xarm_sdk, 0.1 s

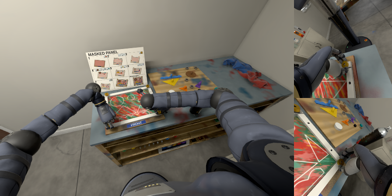R 471 -212 920, 0 0 -100, 32 -95 0, 18, tips 14 30 124, 24 64 125, 6 62 124, -10 43 55, -22 42 51. L 474 107 919, -1 0 -100, 95 32 -1, 19, tips 16 -29 124, 24 -64 125, 5 -62 125, -10 -43 56, -22 -42 51. Base. Head -17 49. Camera 126 -23 1498, 63 -19 -76, -29 -96 0
right.set_servo_cartesian([471.2, -212.3, 919.5, -179.9, 0.0, 18.7])
right.set_gripper_position(163)
right.move_thumb(13.7, 29.8, 123.7)
right.move_index(23.9, 64.2, 125.0)
right.move_middle(6.0, 62.3, 124.1)
right.move_ring(-10.1, 42.7, 55.5)
right.move_little(-22.0, 42.2, 50.6)
left.set_servo_cartesian([474.2, 107.3, 919.2, -179.6, 0.0, 108.4])
left.set_gripper_position(169)
left.move_thumb(15.9, -28.7, 124.3)
left.move_index(24.1, -63.7, 124.8)
left.move_middle(5.3, -61.8, 125.1)
left.move_ring(-10.2, -43.3, 55.7)
left.move_little(-21.8, -41.6, 50.9)
base.move(0.0, 0.0, 0.0)
head.move(-16.9, 49.0)

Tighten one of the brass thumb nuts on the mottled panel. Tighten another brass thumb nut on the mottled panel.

right.set_servo_cartesian([471.3, -212.1, 920.3, -179.9, 0.0, 18.6])
right.set_gripper_position(179)
right.move_thumb(13.7, 28.2, 123.7)
right.move_index(23.9, 65.7, 125.0)
right.move_middle(6.0, 64.3, 124.1)
right.move_little(-21.4, 41.7, 50.9)
left.set_servo_cartesian([472.7, 108.0, 918.9, -180.2, -0.1, 108.8])
left.set_gripper_position(185)
left.move_thumb(15.9, -27.0, 124.3)
left.move_index(24.0, -65.5, 124.7)
left.move_middle(5.3, -63.7, 125.1)
left.move_ring(-10.2, -43.1, 55.6)
left.move_little(-21.4, -41.5, 51.1)
head.move(-17.1, 49.0)
